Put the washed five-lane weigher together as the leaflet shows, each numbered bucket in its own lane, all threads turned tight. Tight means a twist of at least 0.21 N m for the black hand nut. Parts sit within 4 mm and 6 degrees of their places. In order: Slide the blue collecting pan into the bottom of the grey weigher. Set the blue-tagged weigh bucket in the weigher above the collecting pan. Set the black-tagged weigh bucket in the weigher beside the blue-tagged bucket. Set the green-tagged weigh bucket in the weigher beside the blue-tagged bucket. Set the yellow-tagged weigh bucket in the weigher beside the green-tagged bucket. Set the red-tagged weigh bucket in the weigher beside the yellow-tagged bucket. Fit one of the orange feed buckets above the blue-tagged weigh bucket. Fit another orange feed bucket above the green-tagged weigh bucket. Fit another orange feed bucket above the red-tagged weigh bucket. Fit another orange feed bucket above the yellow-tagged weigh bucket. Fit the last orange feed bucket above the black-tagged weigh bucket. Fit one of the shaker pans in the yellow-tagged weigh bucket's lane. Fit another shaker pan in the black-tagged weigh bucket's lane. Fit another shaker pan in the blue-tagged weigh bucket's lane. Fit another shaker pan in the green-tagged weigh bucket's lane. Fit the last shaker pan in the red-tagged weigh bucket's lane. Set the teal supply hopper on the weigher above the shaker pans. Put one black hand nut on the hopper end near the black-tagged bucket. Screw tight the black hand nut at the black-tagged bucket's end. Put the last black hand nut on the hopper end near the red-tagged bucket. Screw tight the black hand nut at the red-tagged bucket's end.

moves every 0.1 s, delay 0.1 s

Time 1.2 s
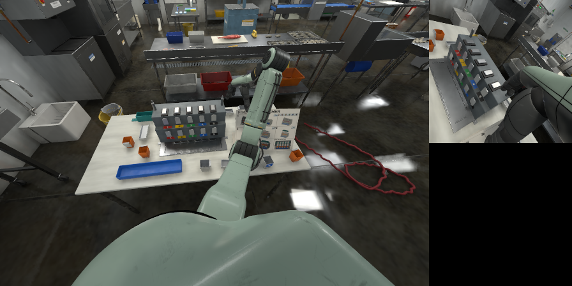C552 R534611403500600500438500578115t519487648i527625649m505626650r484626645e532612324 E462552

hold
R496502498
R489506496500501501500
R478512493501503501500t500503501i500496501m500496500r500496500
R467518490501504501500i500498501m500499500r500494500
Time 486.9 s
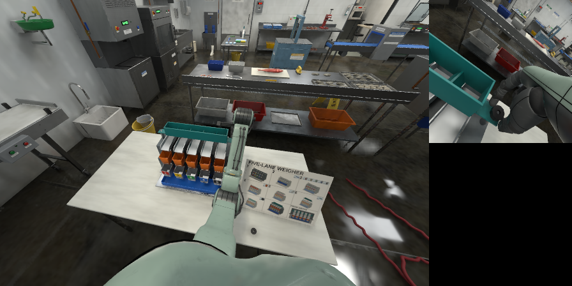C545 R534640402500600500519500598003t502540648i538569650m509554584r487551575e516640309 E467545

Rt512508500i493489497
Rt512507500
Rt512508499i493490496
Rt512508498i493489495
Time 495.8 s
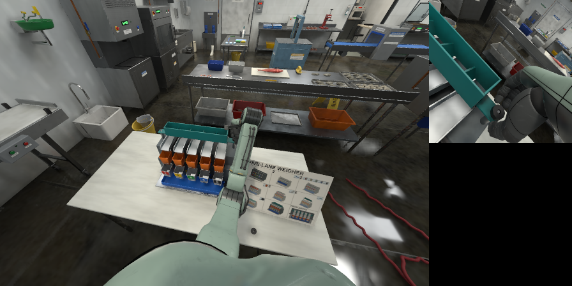C545 R534641402500600500491500600038t519527648i530583650m508585650r487549579e521638309 E467545

Ri500495500m500495500
Rt500504500i500495500m500495500
Rt500504500i500495500m500495500
Rt500504500i500501500m500495500
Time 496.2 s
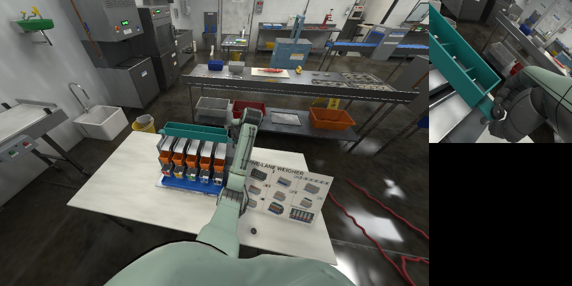C545 R534641402500600500491500600031t520530648i531579650m508580650r487548580e521638309 E467545

R500500499500499500500t500504500i500501499m500495500
Rt500504500m500495500
Rt500499500m500495500
Rt500503499i500498500m500498499
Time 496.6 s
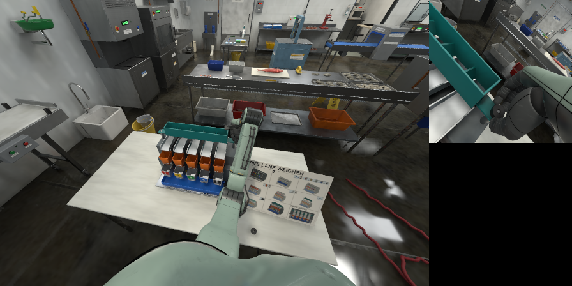C545 R534641402500600500491500600024t520534649i531580650m508575650r487548580e521638309 E467545

Rt501512497i499494499m500495497r500501497
Rt502521494i499490498m500491495r500500496
Rt502523493i499491497m499490495
Rt502520494i499492498m499489496r500500497
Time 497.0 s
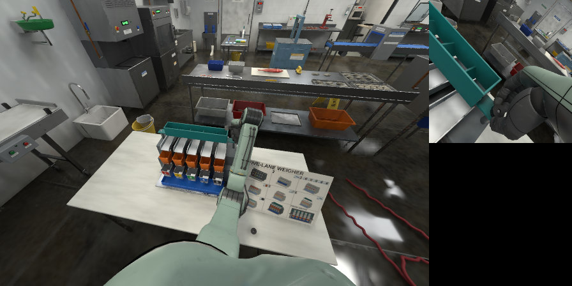C545 R534641402500600500490500600020t520536648i530576649m508573649r487548576e521638309 E467545

Rt501516495i499493498m499491496r500500497
R499499501500501500500m500491497r500500497
R499499500500506500500r500501497
R499499500500512500500t502518495r500501497
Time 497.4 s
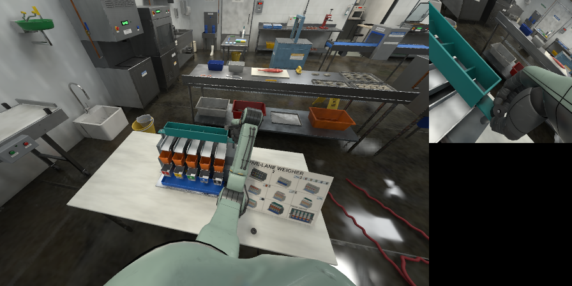C545 R534641402500600500494500600020t519536648i530576649m508573650r487549572e520638309 E467545

R499499500500516500500t503521494i499492498m499489496r500501497
R500500500500517500500t505524493i499491498m499488495r500501497
R500500500500518500500t506525492i499491497m499487494
R500500500500518499500t508525492m499486494r500501498
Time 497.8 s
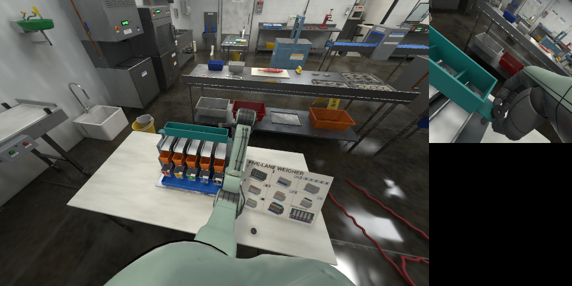C545 R534641402500600500515500599019t515536648i531574649m508574650r487550569e518640308 E467545

R500500500499518499500t510525492r500502499
R500500500499518500500
R500500501500518500500t513525492
R500499501500518500500
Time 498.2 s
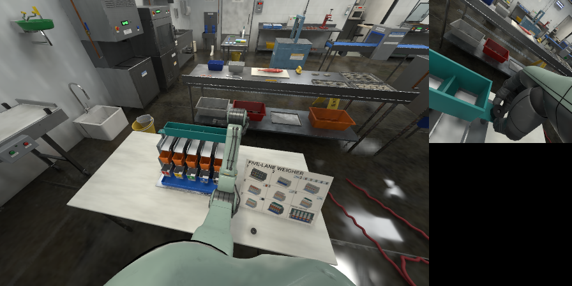C545 R534641402500600500541500591017t513537647i532574649m507572650r487552568e513640309 E467545

R499499501500517500500
R499500501500516499500t515525492i497491497m500489495
R500499501500511499500
Rt517525492
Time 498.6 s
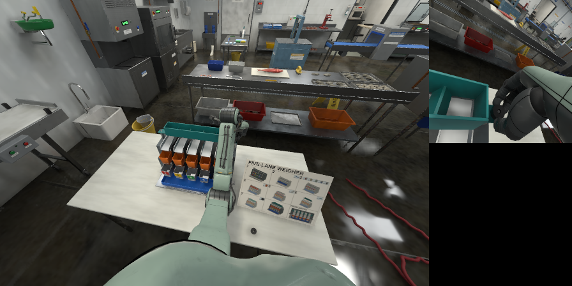C545 R534641402500600501561499579017t512537647i532574649m507572650r487552568e509640310 E467545

hold
Rt518526491
hold
Rt520526491
Rt513521494i498492498m500491496
Rt506508498i499497499m500496498
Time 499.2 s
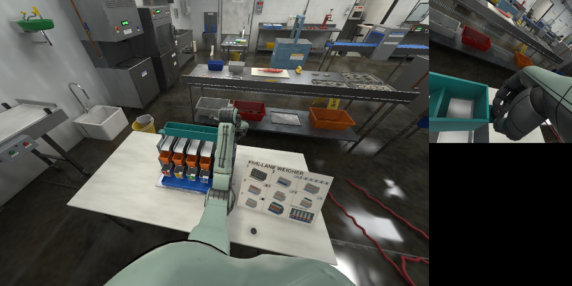C545 R534641402500600500562499579018t513537647i532574649m507572650r487552568e509640310 E467545

Rt499500500i500500499m499500500
Rt500499500i500501500m500501500
hold
Rt501500500i500501500m500501500
